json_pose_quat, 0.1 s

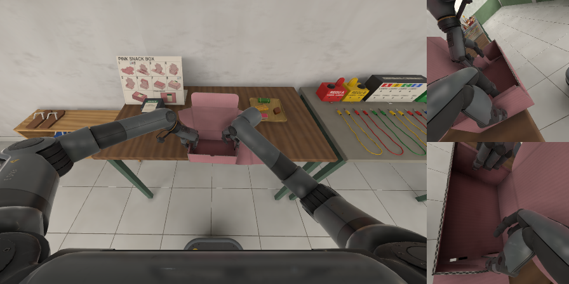R 589 -97 834, -5 -23 -97, 64 74 -20, 30, tips 16 14 123, 26 75 125, 6 45 71, -13 40 65. L 563 107 831, 1 -3 -100, -3 100 -3, 2, tips 16 -28 124, 24 -48 123, 6 -45 61, -14 -43 56. Base. Head 0 52. Camera 121 0 1426, 62 0 -78, 0 -100 0
{"right": {"position": [0.589, -0.097, 0.834], "rotation": [0.018, 0.344, 0.932, -0.116], "gripper": 0.030, "thumb": [0.016, 0.014, 0.123], "index": [0.026, 0.075, 0.125], "middle": [0.006, 0.045, 0.071], "ring": [-0.013, 0.040, 0.065]}, "left": {"position": [0.563, 0.107, 0.831], "rotation": [0.005, -0.013, 1.000, -0.015], "gripper": 0.002, "thumb": [0.016, -0.028, 0.124], "index": [0.024, -0.048, 0.123], "middle": [0.006, -0.045, 0.061], "ring": [-0.014, -0.043, 0.056]}, "base": [0.000, 0.000, 0.000], "head": [0.000, 0.899]}

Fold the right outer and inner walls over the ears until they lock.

{"right": {"position": [0.590, -0.103, 0.852], "rotation": [0.015, 0.343, 0.932, -0.117], "gripper": 0.052, "thumb": [0.017, -0.004, 0.123], "index": [0.028, 0.091, 0.125], "middle": [0.006, 0.044, 0.074], "ring": [-0.014, 0.040, 0.066]}, "left": {"position": [0.563, 0.107, 0.816], "rotation": [-0.002, -0.013, 1.000, -0.017], "gripper": 0.000, "thumb": [0.018, -0.043, 0.119], "index": [0.023, -0.040, 0.120], "middle": [0.006, -0.045, 0.064], "ring": [-0.013, -0.043, 0.056]}}
